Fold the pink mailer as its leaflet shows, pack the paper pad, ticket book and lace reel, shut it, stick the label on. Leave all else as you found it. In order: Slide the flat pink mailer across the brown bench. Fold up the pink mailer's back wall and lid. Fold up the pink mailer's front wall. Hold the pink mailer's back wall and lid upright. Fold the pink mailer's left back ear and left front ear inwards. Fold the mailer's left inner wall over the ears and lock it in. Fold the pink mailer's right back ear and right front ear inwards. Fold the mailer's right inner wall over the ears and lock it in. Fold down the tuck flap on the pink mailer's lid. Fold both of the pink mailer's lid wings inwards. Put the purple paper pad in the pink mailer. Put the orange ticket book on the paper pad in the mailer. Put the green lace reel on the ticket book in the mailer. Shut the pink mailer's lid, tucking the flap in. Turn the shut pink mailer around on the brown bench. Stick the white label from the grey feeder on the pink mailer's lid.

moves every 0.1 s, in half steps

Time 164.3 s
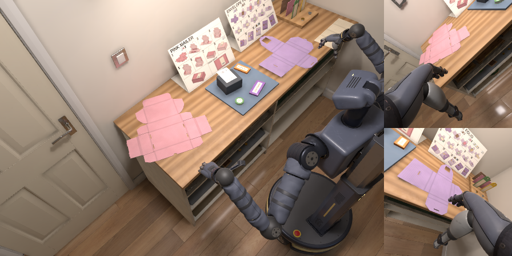C555 R671801582500600500445500584096t515488623i521606624m504606625r487607622l472604602e736798521 L496809394500600500555500417096t515512623i521394624m504394625r487393622l472396602e552812335

hold
R500496500 L500496500
R500488500e500488500 L500488500e500488500
R500476500e501476498 L500476500e500476500
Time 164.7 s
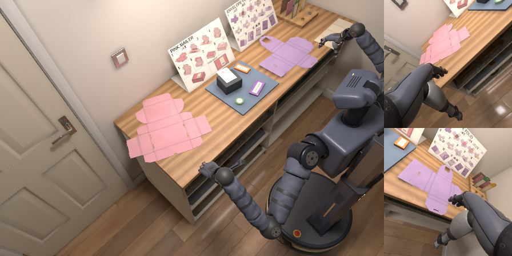C555 R671799582500600500445500584096t515488623i521606624m504606625r487607622l472604602e736798521 L496807394500600500555500417096t515512623i521394624m504394625r487393622l472396602e552812335

R500466500e501464498 L500466500e500464500
R500456500e499460502 L500456500e497458500
R500448500e497456505 L500448500e494454501
R500452500e498458503 L500452500e496456502
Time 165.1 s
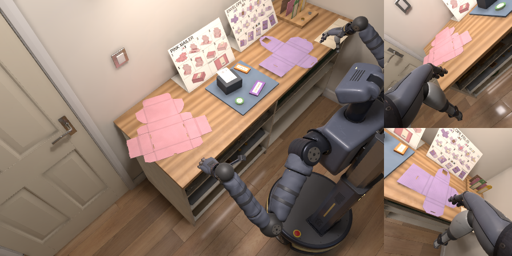C555 R671789582500600500445500584096t515488623i521606624m504606625r487607622l472604602e736789522 L496797394500600500555500417096t515512623i521394624m504394625r487393622l472396602e551803335

R500458500e500458500 L500458500e500458500
R500460500e501458498 L501460498e503460500
R500456500e500456500 L501456498e500458500
R500458500e500458500 L500458500e500458500
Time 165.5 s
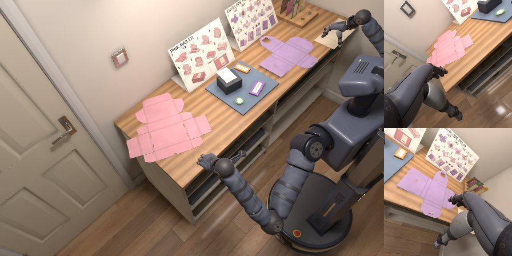C555 R671780582500600500445500584096t515488623i521606624m504606625r487607622l472604602e735780522 L496787394500600500555500417096t515512623i521394624m504394625r487393622l472396602e551794335

R500458500e500460500 L500460500e500458500
R500458500e500460500 L500460500e500458500
R500460500e501460498 L500460500e500460500
R501462498e501460498 L500460500e500460500
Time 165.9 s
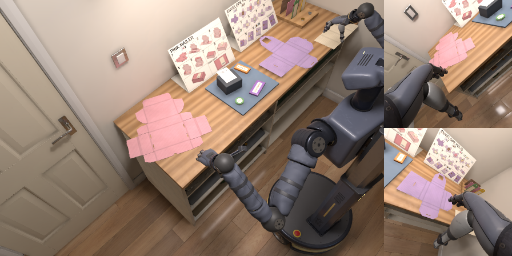C555 R671771582500600500445500584096t515488623i521606624m504606625r487607622l472604602e735771522 L496779394500600500555500417096t515512623i521394624m504394625r487393622l472396602e551785335

R501460498e501460498 L500460500e500460500
R500458500e500458500 L500458500e500458500
R500458500e500458500 L500460500e500458500
R500458500e500460500 L500460500e500460500
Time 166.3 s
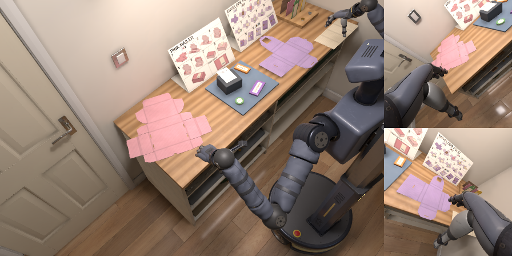C555 R671762582500600500445500584096t515488623i521606624m504606625r487607622l472604602e735762522 L496770394500600500555500417096t515512623i521394624m504394625r487393622l472396602e551776335

R500462500e500460500 L500462500e501462498
R500464500e501462498 L500462500e503462500
R500470500e503462495 L500470500e507464500
R500480500e503472495 L500480500e508474499
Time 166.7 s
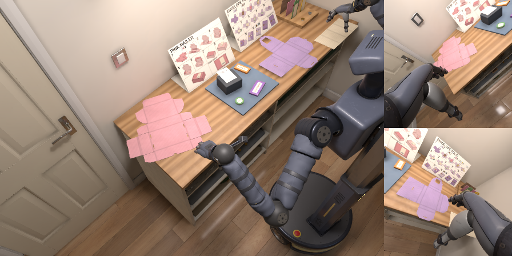C555 R671755582500600500445500584096t515488623i521606624m504606625r487607622l472604602e736753522 L496763394501600500555500416096t515512623i521394624m504394625r487393622l472396602e551767335

R500492500
hold
hold
hold
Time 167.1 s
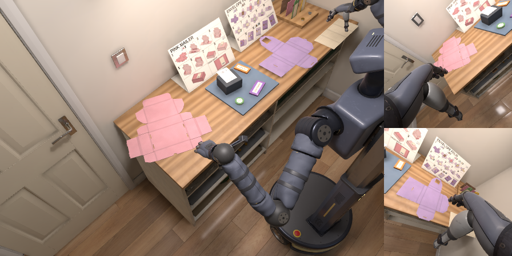C555 R671754582500600500445500584096t515488623i521606624m504606625r487607622l472604602e736752521 L496762394501600500555500417096t515512623i521394624m504394625r487393622l472396602e552766335

hold
hold
B500500504
B500500512
B500500521
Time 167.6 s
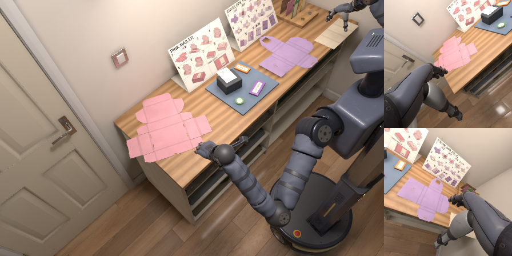C555 R669754582500600500444500583096t515488623i521606624m504606625r487607622l472604602e734752522 L496762392500600500556500417096t515512623i521394624m504394625r487393622l472396602e553766333

L500500497 B500500529
B500500537
R498498499 B500500545
R497500500 B500500551
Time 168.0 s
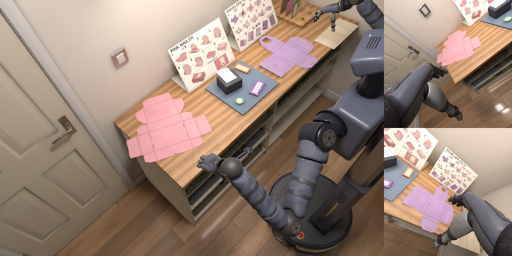C555 R651754584500600500435500576096t515488623i521606624m504606625r487607622l472604602e722752531 L499762376500600500565500424096t515512623i521394624m504394625r487393622l472396602e562766324

R497500500 L501500498 B500500557
B500500563
B500500569
B500500574
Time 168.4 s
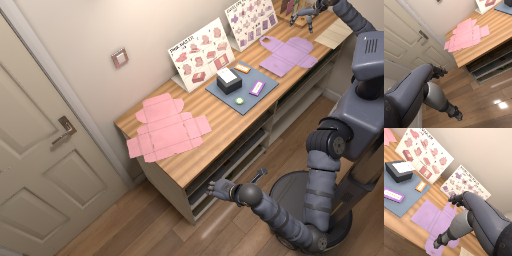C555 R619754581500600500422500563096t515488623i521606624m504606625r487607622l472604602e699752543 L509762349500600500578500437096t515512623i521394624m504394625r487393622l472396602e581766309

B500500577
R498498499 L501498498 B500500580
B500500582
B500500583
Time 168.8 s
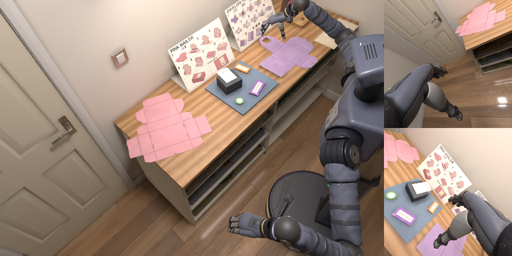C555 R580754570500600500410500543096t515488623i521606624m504606625r487607622l472604602e667752552 L529762318500600501590500457096t515512623i521394624m504394625r487393622l472396602e607766296

B500500583
B500500583
B500500582
L500500500 B500500579
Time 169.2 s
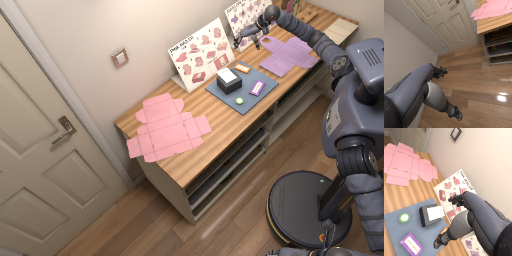C555 R544754548500600500402500519096t515488623i521606624m504606625r487607622l472604602e632752552 L556762291500600501598500481096t515512623i521394624m504394625r487393622l472396602e638766290

B500500576
B500500572
R502500501 B500500567
B500500562
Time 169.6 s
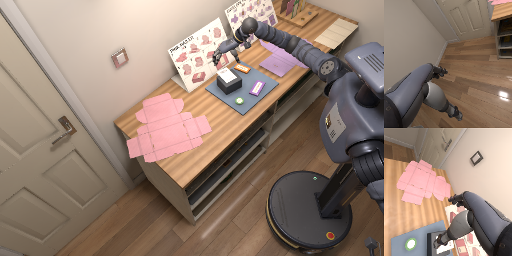C555 R517754522500600500400500498096t515488623i521606624m504606625r487607622l472604602e603752545 L585762274500600501600500503096t515512623i521394624m504394625r487393622l472396602e665766291

B500500556
B500500549
L499500502 B500500541
R500500503 B500500534
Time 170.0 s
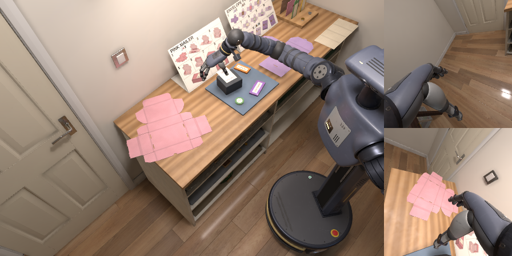C555 R503754501500600500402500482096t515488623i521606624m504606625r487607622l472604602e584752537 L607762267500600501598500518096t515512623i521394624m504394625r487393622l472396602e683766295

B500500526
B500500518
R502500504 L497498500 B500500509
B502500503
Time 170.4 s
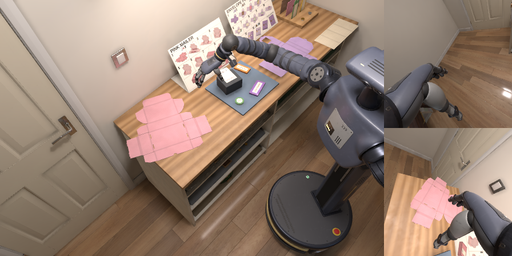C555 R498754493500600500403500477096t515488623i521606624m504606625r487607622l472604602e577752533 L616762264500600501597500523096t515512623i521394624m504394625r487393622l472396602e690766297

B509500500
B519500500
L494502498 B530500500
B539500500
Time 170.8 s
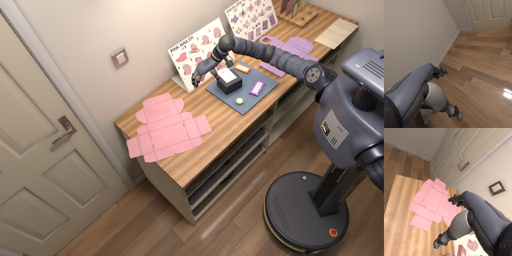C555 R492754492500600500403500477096t515488623i521606624m504606625r487607622l472604602e570752532 L609762263499600500597501524096t515512623i521394624m504394625r487393622l472396602e683766295

B548500500
B555500500
B560500500
B564500500
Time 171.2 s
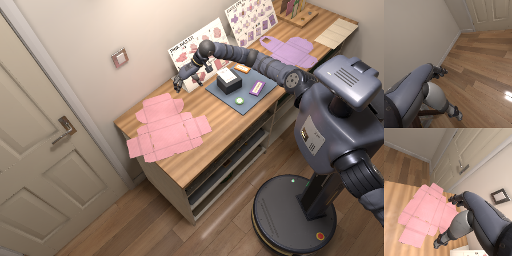C555 R469754486500600500403500477096t515488623i521606624m504606625r487607622l472604602e548752526 L586762257500600500597500524096t515512623i521394624m504394625r487393622l472396602e661766290

B567500500
B569500500
B569500500
B567500500
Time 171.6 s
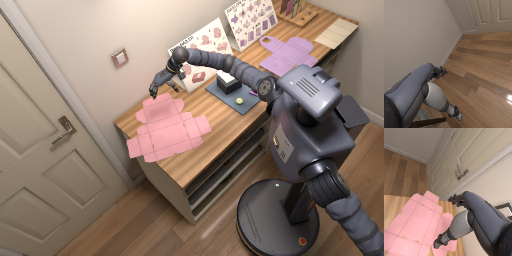C555 R440754479500600500403500477096t515488623i521606624m504606625r487607622l472604602e519752519 L557762250500600501597500524096t515512623i521394624m504394625r487393622l472396602e632766283

B563500500
B558500500
B552500500
B544500500
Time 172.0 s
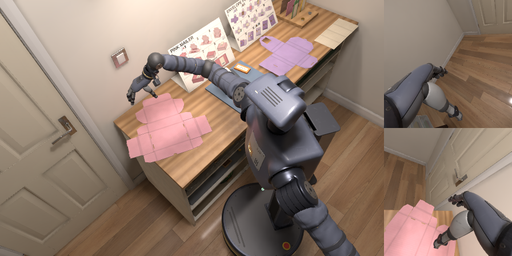C555 R415755473500600500403500477096t515488623i521606624m504606625r487607622l472604602e494752513 L532762244500600501597500524096t515512623i521394624m504394625r487393622l472396602e607766277

B535500500
B526500500
B516500500
hold
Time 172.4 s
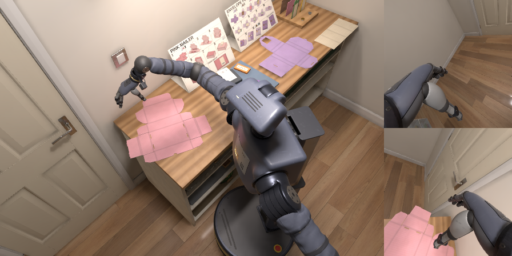C555 R403755470500600500403500477096t515488623i521606624m504606625r487607622l472604602e482752511 L520762242500600501597500524096t515512623i521394624m504394625r487393622l472396602e596766274

B500500495
B499500486
B500500476
L494500501 B500500466
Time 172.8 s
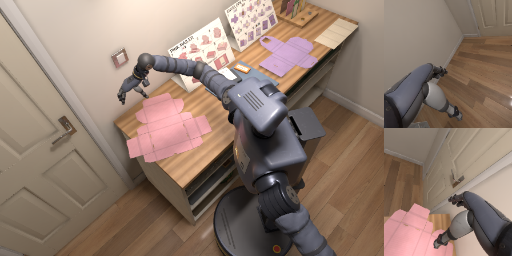C555 R407754476500600500402500480096t515488623i521606624m504606625r487607622l472604602e487752513 L516762243500600501598500520096t515512623i521394624m504394625r487393622l472396602e591766273

R496504502 B500500458
B500500450
R505498503 L502498501 B500500443
B500500436
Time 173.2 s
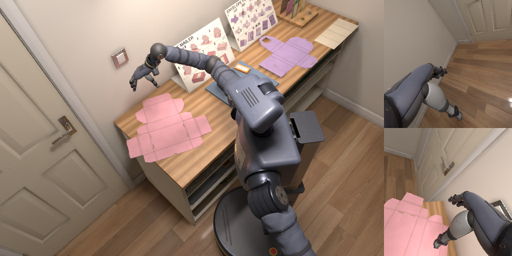C555 R420754496500600500400500494096t515488623i521606624m504606625r487607622l472604602e505752522 L494762250500600501600500506096t515512623i521394624m504394625r487393622l472396602e574766268

L499500502 B500500430
B500500426
B500500422
R502500501 B500500420
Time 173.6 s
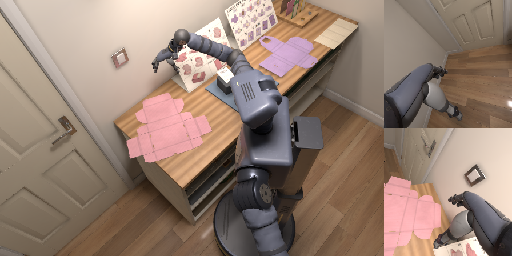C555 R447754523500600500401500516096t515488623i521606624m504606625r487607622l472604602e535752529 L464762267500600501599500484096t515512623i521394624m504394625r487393622l472396602e546766267

B500500418
L500500500 B500500418
B500500418
B500500420
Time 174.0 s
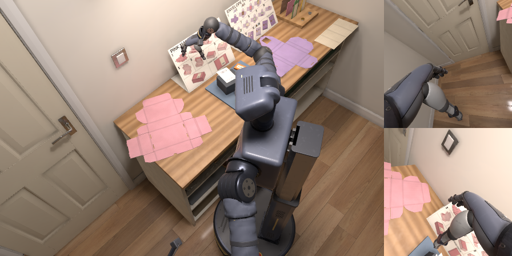C555 R482754545500600500408500540096t515488623i521606624m504606625r487607622l472604602e569752529 L437762292500600500592500460096t515512623i521394624m504394625r487393622l472396602e516766272

B500500423
B500500428
B500500433
B500500439
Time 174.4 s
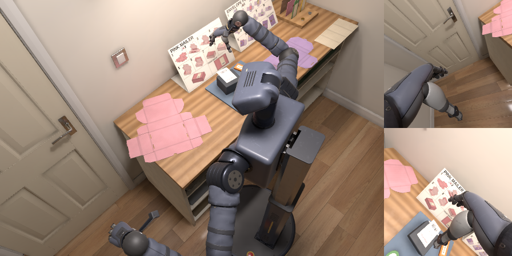C555 R518754557500600500419500559096t515488623i521606624m504606625r487607622l472604602e599752522 L418762320500600500581500441096t515512623i521394624m504394625r487393622l472396602e491766283

L501500498 B500500445
R498500499 B500500453
B500500462
B500500471
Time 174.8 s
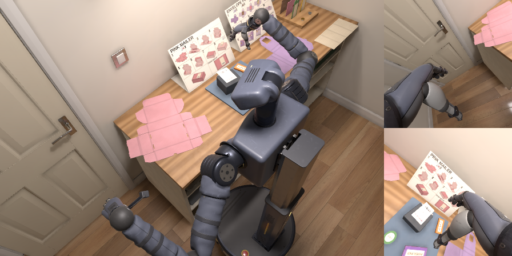C555 R542755561500600500429500570096t515488623i521606624m504606625r487607622l472604602e618752514 L409762340500600500571500430096t515512623i521394624m504394625r487393622l472396602e476766294

R498498499 L500500497 B500500480
B500500489
R496500499 L501500496
hold
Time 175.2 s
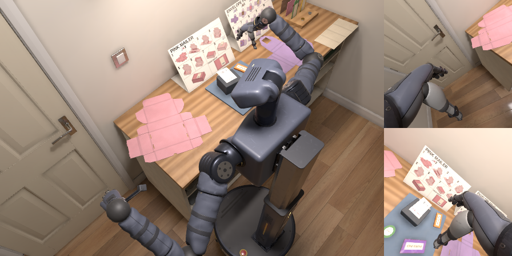C555 R548754561500600500432500573096t515488623i521606624m504606625r487607622l472604602e622752512 L407762346500600500568500427096t515512623i521394624m504394625r487393622l472396602e472766297

hold
hold
hold
L500500500
L497504498
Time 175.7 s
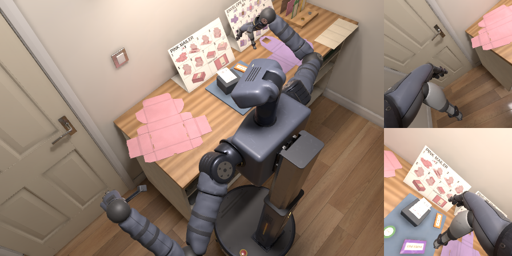C555 R548754561500600500432500573096t515488623i521606624m504606625r487607622l472604602e622752512 L407762345500600500568500427096t515512623i521394624m504394625r487393622l472396602e472766297

L491512496504498498500
L483520496507494497500e499520512
L476528496508494496500e495530518
L471538497511494495500e495534521
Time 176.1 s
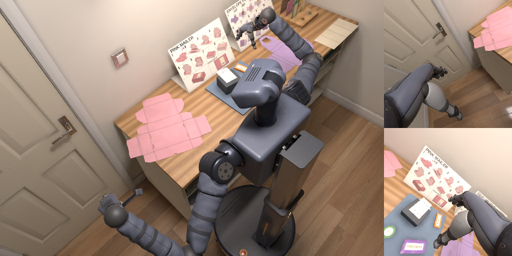C555 R548754561500600500432500573096t515488623i521606624m504606625r487607622l472604602e622752512 L403767345503600505571502430096t515512623i521394624m504394625r487393622l472396602e472770299

L465550498512492494500e496538527
L462562503513492492500e494544533
L457574509514492490500e491548540
L456584521515492489500e487552550
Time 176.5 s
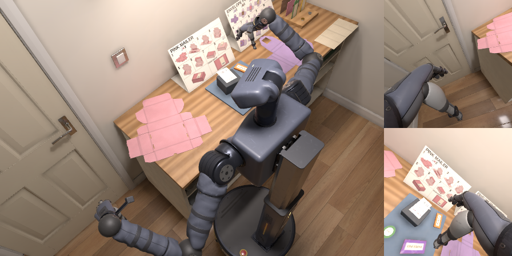C555 R548754561500600500432500573096t515488623i521606624m504606625r487607622l472604602e622752512 L395781346509598516575504434096t515512623i521394624m504394625r487393622l472396602e470779306

L456594535514494488500e484552557
L456602552514498488500e480552564
L458606571512502486500e476550573
L461608590509504487500e472546583
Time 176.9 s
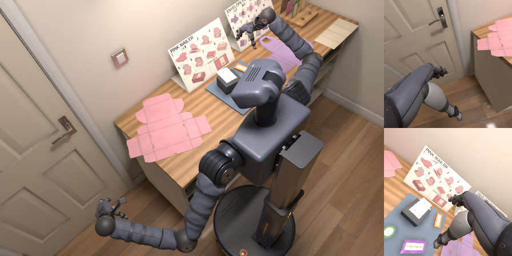C555 R548754561500600500432500573096t515488623i521606624m504606625r487607622l472604602e622752512 L386804359520595526576502435096t515512623i521394624m504394625r487393622l472396602e466789320

L468604612506508487500e469540590
L473598633505514489500e466532598
L480588647503518492500e462524603
L487574659498522496500e463514606
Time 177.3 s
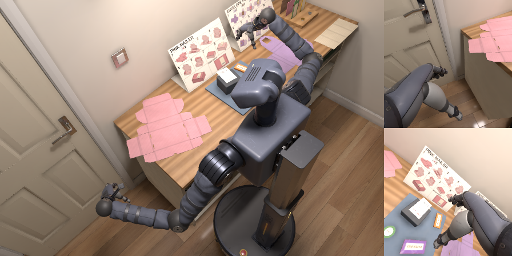C555 R548754561500600500432500573096t515488623i521606624m504606625r487607622l472604602e622752512 L381824389531592525568498427096t515512623i521394624m504394625r487393622l472396602e458796340

L494558666496524499500e462504607
L500542668493528503500e462494607
L505528664491530506500e464486604
L509512655489530509500e466476601
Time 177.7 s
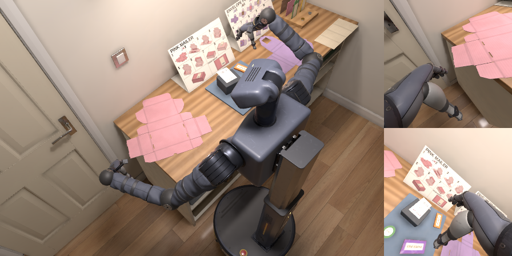C555 R548754561500600500432500573096t515488623i521606624m504606625r487607622l472604602e622752512 L381833424533593512551493414096t515512623i521394624m504394625r487393622l472396602e449795363

L510500643488530514500
L509490631489528516500
L508482615487526518500
L505476598486524520500
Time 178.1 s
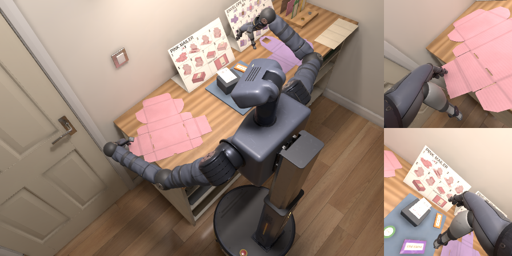C555 R548754561500600500432500573096t515488623i521606624m504606625r487607622l472604602e622752512 L383830450523597496532489406096t515512623i521394624m504394625r487393622l472396602e443787383

L502472584488522521500
L500472570489520519500
L500474556490516518500
L499476543492512514500
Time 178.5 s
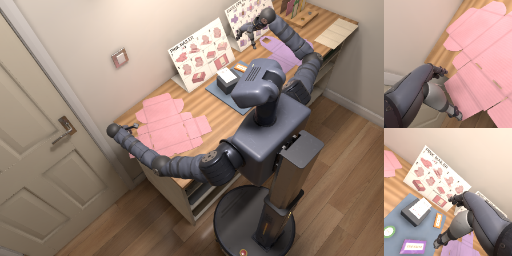C555 R548754561500600500432500573096t515488623i521606624m504606625r487607622l472604602e622752512 L382825464508599486521484403096t515512623i521394624m504394625r487393622l472396602e440779395

L498480530495510511500
L499486519495506507500e492482511
L499494509498504503500
hold
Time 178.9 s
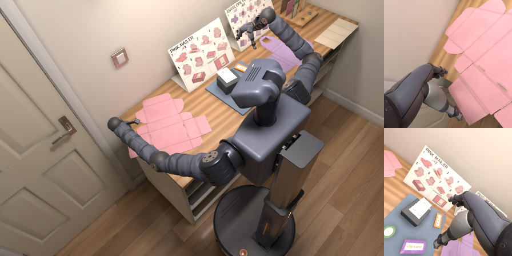C555 R548754561500600500432500573096t515488623i521606624m504606625r487607622l472604602e622752512 L382822468503598483517482403096t515512623i521394624m504394625r487393622l472396602e439775399

hold
hold
R473526476498504499500
R446552452497506498500
R432564443497506498500
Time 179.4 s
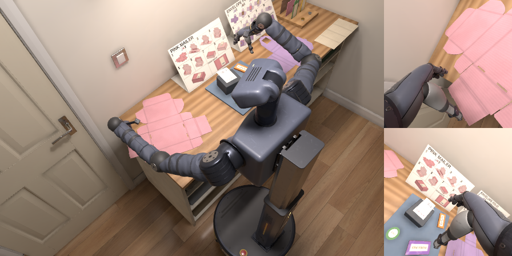C555 R542760556501600499433501574096t515488623i521606624m504606625r487607622l472604602e620755512 L382822468503598483517483403096t515512623i521394624m504394625r487393622l472396602e439775399

R432562443497508498500
R435562443495508497500
R437562444495508497500
R436562445497508498500
